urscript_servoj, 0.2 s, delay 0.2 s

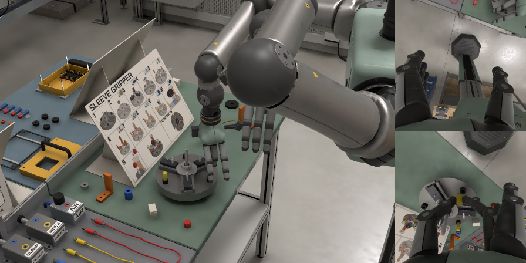R joints 89 26 -108 102 -72 -5 47, 478 -108 120, -2 0 -100, -47 88 1, 9, tips 0 -16 144, 23 86 142, 0 11 146, -23 78 145. L joints 133 38 -87 140 -80 44 -73, 311 131 439, 0 0 -100, 0 -100 0, 126, tips 0 76 145, 23 -74 147, 0 -74 147, -23 -74 147. Torso joints 875. Base. Camera 212 1094 1119, 20 -78 -59, -97 -24 -1
servoj([1.5450, 0.4587, -1.8885, 1.7843, -1.2547, -0.0796, 0.8229]) # right
rq_move(237) # right
set_thumb([0.000, -0.016, 0.144]) # right
set_index([0.023, 0.086, 0.142]) # right
set_middle([0.000, 0.011, 0.146]) # right
set_ring([-0.023, 0.078, 0.145]) # right
servoj([2.3261, 0.6686, -1.5222, 2.4521, -1.3997, 0.7699, -1.2727]) # left
rq_move(0) # left
set_thumb([0.000, 0.076, 0.145]) # left
set_index([0.023, -0.074, 0.147]) # left
set_middle([0.000, -0.074, 0.147]) # left
set_ring([-0.023, -0.074, 0.147]) # left
set_torso([0.875])
set_base([0.000, 0.000, 0.0000])

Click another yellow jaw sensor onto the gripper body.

servoj([1.5413, 0.4132, -1.9225, 1.7541, -1.2145, -0.0843, 0.8357]) # right
rq_move(255) # right
set_thumb([0.000, -0.009, 0.142]) # right
set_index([0.023, 0.087, 0.141]) # right
set_middle([0.000, -0.001, 0.141]) # right
servoj([2.3372, 0.6701, -1.5167, 2.4430, -1.4068, 0.7861, -1.2822]) # left
set_torso([0.870])
set_base([0.000, 0.000, 0.0003])
